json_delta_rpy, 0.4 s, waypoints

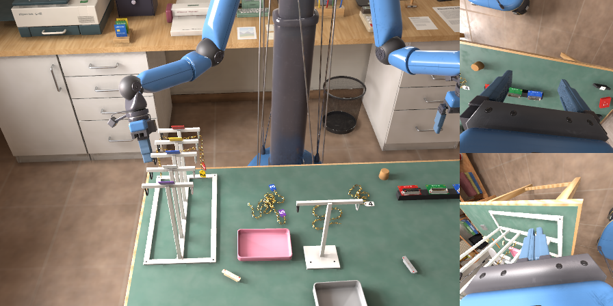R 510 -524 107, 50 17 -85, -86 -1 -51, 4. L 464 432 155, 0 0 -100, 0 100 0, 94. Base. Camera 1586 -247 1055, -75 -2 -66, 1 100 -3

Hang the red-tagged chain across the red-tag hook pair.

{"right": {"position": {"x": 0.5, "y": 0.9, "z": -3.1}, "rotation": {"roll": 0.2, "pitch": 0.2, "yaw": 0.3}, "grip": 0.00}, "left": {"position": {"x": -0.1, "y": 0.2, "z": -0.1}}, "base": {"forward": 0.1, "left": -0.1, "turn_left": 0.0}}
